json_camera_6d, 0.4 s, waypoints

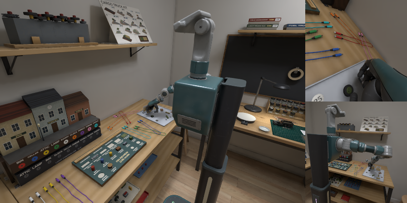R -6 101 1337, -3 91 40, -99 -8 12, 24, tips 16 20 106, 16 74 108, 6 43 74, -10 40 66, -21 39 60. Base. Camera 680, 2 -91 -40
{"arm": {"position": [-0.006, 0.101, 1.337], "rotation": [-0.141, 0.395, -0.908, -0.990, -0.082, 0.118], "gripper": 0.024, "thumb": [0.016, 0.020, 0.106], "index": [0.016, 0.074, 0.108], "middle": [0.006, 0.043, 0.074], "ring": [-0.010, 0.040, 0.066], "little": [-0.021, 0.039, 0.060]}, "base": [0.000, 0.000, 0.000]}

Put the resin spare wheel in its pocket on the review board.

{"arm": {"position": [-0.003, 0.114, 1.350], "rotation": [-0.162, 0.398, -0.903, -0.987, -0.087, 0.139], "gripper": 0.024, "thumb": [0.016, 0.021, 0.107], "index": [0.016, 0.074, 0.108], "middle": [0.006, 0.043, 0.075], "ring": [-0.010, 0.040, 0.066], "little": [-0.021, 0.039, 0.060]}, "base": [0.000, 0.000, 0.000]}
